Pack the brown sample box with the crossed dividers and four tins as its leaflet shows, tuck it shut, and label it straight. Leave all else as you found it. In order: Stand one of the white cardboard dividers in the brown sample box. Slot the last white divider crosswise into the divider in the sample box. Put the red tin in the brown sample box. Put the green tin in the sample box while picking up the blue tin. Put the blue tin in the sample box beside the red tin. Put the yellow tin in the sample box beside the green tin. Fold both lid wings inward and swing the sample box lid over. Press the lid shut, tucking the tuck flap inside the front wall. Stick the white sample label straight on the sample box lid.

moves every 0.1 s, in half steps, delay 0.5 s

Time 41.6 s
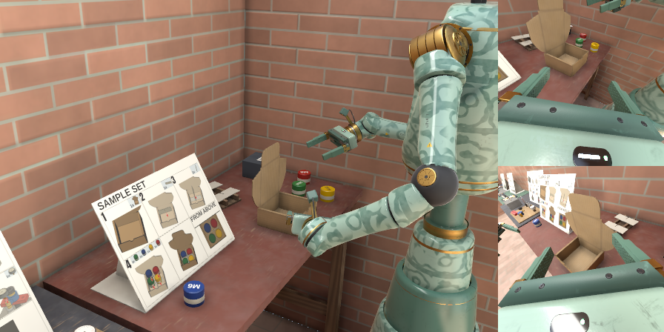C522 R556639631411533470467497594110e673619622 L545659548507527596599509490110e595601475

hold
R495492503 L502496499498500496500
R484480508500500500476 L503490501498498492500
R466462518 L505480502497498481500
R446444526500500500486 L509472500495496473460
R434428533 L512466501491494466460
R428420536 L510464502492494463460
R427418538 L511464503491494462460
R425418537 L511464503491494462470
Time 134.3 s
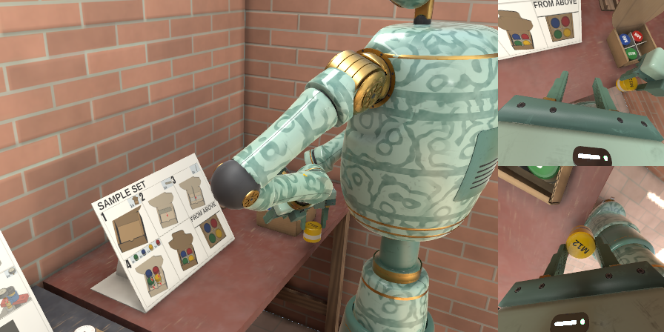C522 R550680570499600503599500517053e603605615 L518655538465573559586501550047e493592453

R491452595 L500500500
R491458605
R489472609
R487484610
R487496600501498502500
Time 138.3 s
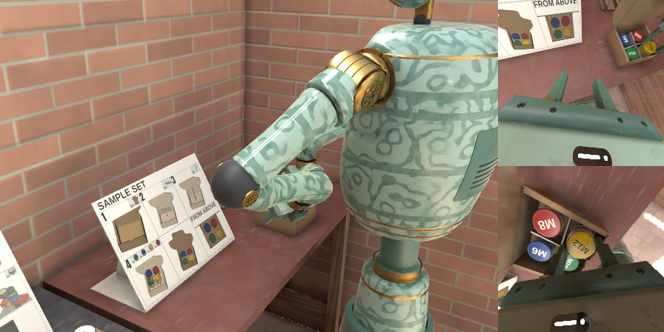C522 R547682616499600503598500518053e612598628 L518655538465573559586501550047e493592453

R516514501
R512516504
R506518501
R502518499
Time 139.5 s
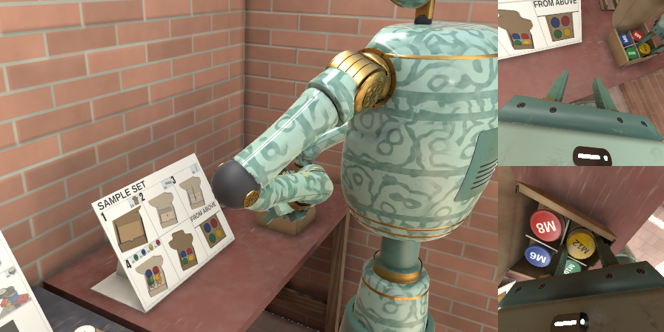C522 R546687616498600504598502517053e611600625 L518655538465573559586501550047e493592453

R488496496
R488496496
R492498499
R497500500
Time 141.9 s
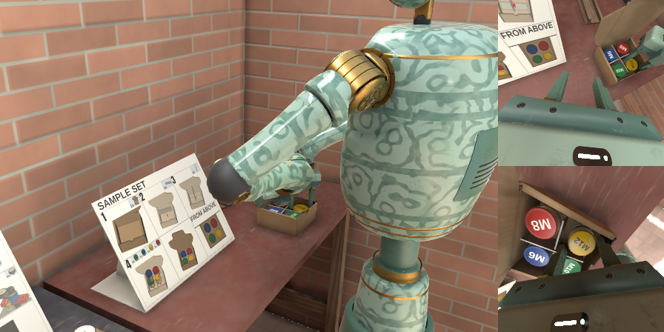C522 R546684616499600504598500518057e611600625 L513655566472570565592500540047e490598469

R495494528519480521500 L498498518
R494492529522478521500
R495490531523476523500 L500500500
R495488531522474524500
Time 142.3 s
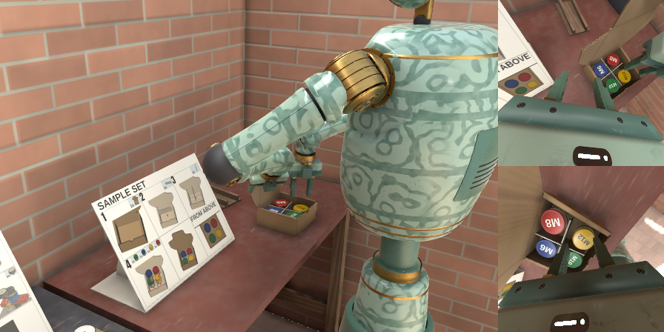C522 R545676618495600508598504521045e613596630 L508655587482573566597500526047e486596487

R495484531519472523500
R494482529518472522500
R494482526518472522500
R495482523519472521500
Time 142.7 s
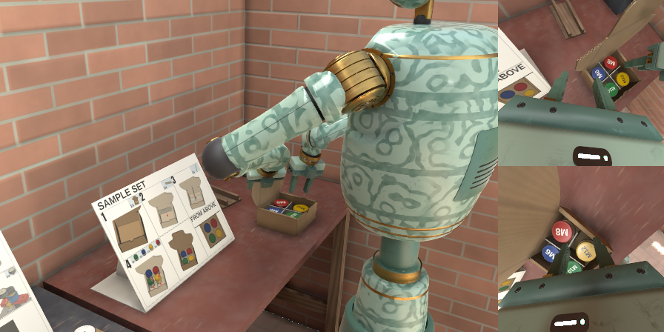C522 R543675625479596520592513537045e619596632 L508655591484573566597500523047e486595492

R495480523519470521500
R496478522517468520500
R496478522516468518500
R498478521516468516500
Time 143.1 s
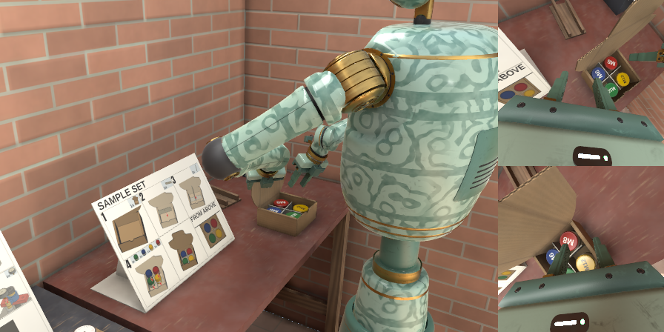C522 R542671631459587526580521557045e627595635 L508655591484573566597500523047e486595492

R497478520516468516500
R496478518515466514500
R497480517514466512500
R498478518515464511500
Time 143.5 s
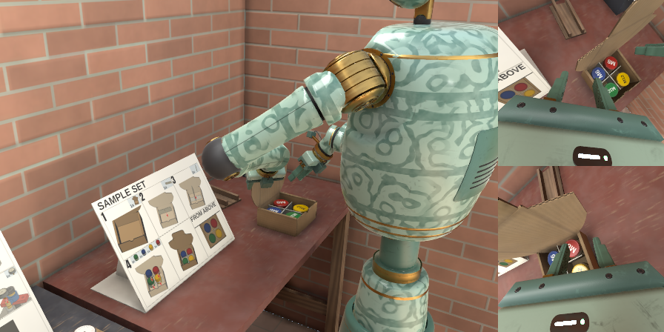C522 R541667636441577525562523575045e635592637 L508655591484573566597500523047e486595492

R500478517514464510500
R500480514512462506500
R500482514511462505500
R499482513511462502500
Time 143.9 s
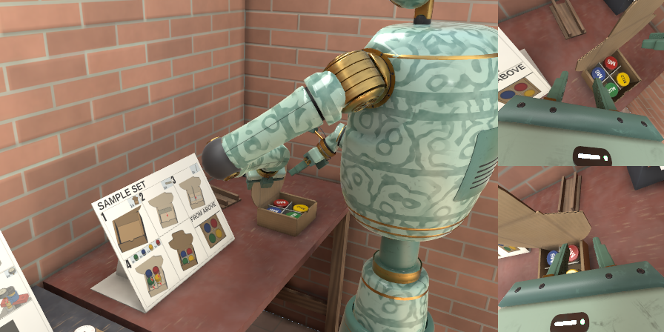C522 R540664639429568519543520588045e640589639 L508655591484573566597500523047e486595492

R499484513510462497500
R500486510510464493500
R503490510509466489500
R504492509511466485500
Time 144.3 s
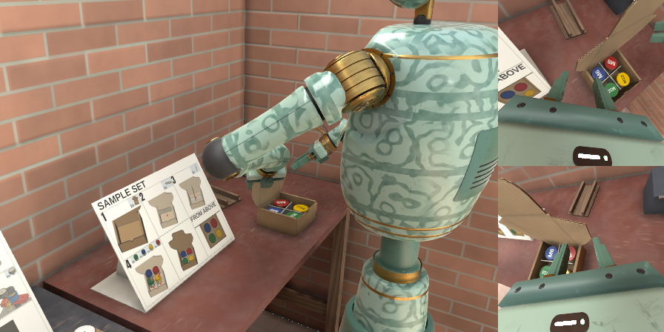C522 R540659642422562505516512598045e642583642 L508655591484573566597500523047e486595492

R504492509510472483500
R502494506507480485500
R502498503503488490500
hold
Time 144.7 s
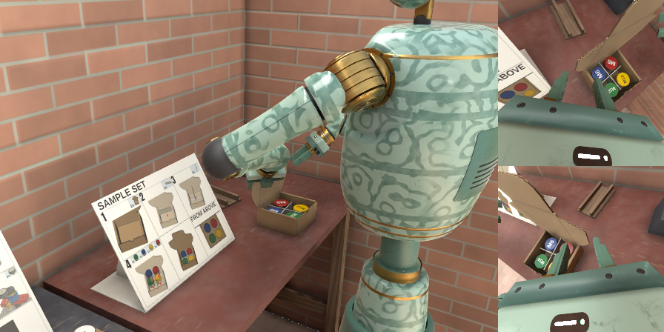C522 R540656645424564487486504599045e636574645 L508655591484573566597500523047e486595492

hold
R500498500502500499500
hold
hold
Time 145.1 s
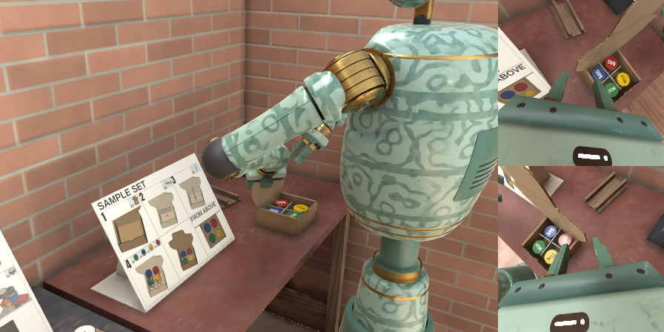C522 R541655647434572478469500595045e627564647 L508655591484573566597500523047e486595492

hold
hold
L500498497
hold
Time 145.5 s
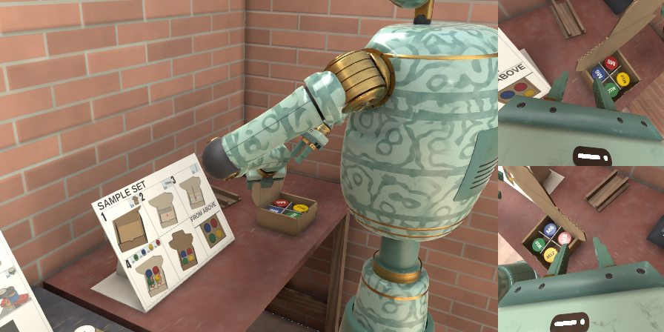C522 R541655648435573478468500595045e625563647 L508655591484573566597500523047e486595492

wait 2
L507502503498504501460
L513506505496508501460
L526512513488514501473
L541520520481520501500
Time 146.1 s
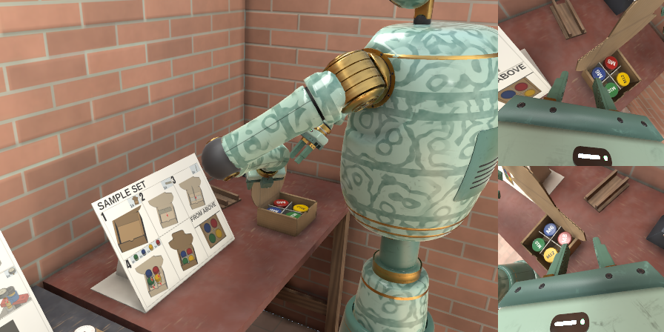C522 R541655648435573478468500595045e625562647 L508655591484573566597500523047e485594492

L553526526477526502500
L557530528474528501500
L558534530473530500500
L556538534473530500500
